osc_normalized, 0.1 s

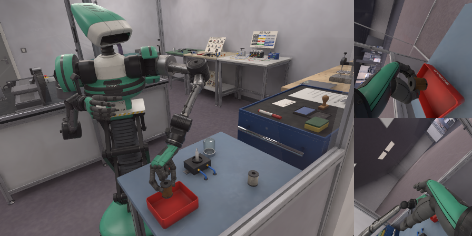R 421 36 353, 16 99 -4, 98 -15 8, 96, tips 15 -12 123, 21 106 124, 4 106 125, -13 107 122, -28 104 102. L 621 169 100, 40 10 -91, -27 96 -1, 31, tips 14 -24 124, 24 -71 125, 6 -70 125, -10 -42 56, -22 -42 51. Base. Camera 1204 127 611, -90 15 -41, 20 98 -7

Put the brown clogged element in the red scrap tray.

[0.000, 0.000, 0.000, 0.000, 0.000, 0.000, -1.00, 0.000, 0.000, 0.000, 0.000, 0.000, 0.000, 0.000, 0.000, 0.000, 0.000, 0.000, 0.000, 0.000, 0.000, 0.000, 0.000, 0.000, 0.000, 0.000, 0.000, 0.000, 0.67, 0.000, 0.000, 0.000, 0.000, 0.000, 0.000, 0.000, 0.000, 0.000, 0.000, 0.000, 0.000, 0.000, 0.000, 0.000, 0.000, 0.000, 0.000]
